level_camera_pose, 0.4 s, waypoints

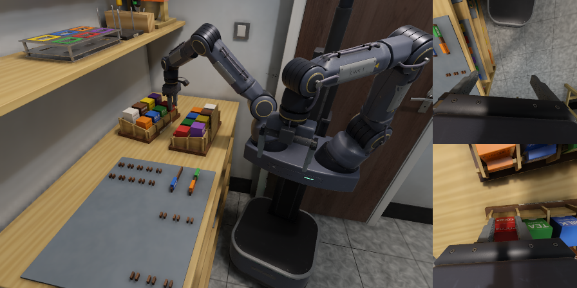R -206 568 1168, 0 100 0, -37 0 -93, 41. L 193 387 503, 0 100 0, 90 0 -44, 110. Base. Camera 655, 3 57 82, 100 -5 0
R449642542500600500463500407041 L548597376500600500590500456110 B500500500

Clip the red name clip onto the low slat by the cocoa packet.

R448644542500600500464501407035
